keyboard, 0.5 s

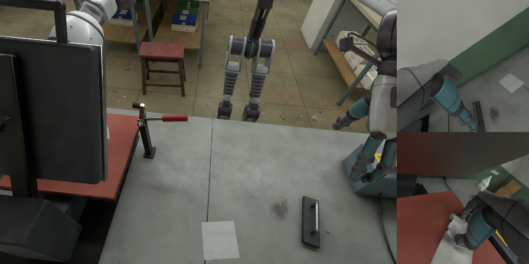R -521 652 438, -6 100 -3, -89 -7 -44, 45, tips 22 23 152, 29 90 154, 6 89 154. L 371 387 280, 0 100 0, 8 0 100, 119, tips 22 14 152, 30 -130 154, 6 -130 154. Camera 1574, 4 78 63, 100 -6 0

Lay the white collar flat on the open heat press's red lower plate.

R> a2 s1 i1 l2 x26 thumb 1 28 -3 index 0 -13 -3 middle 0 -8 -2
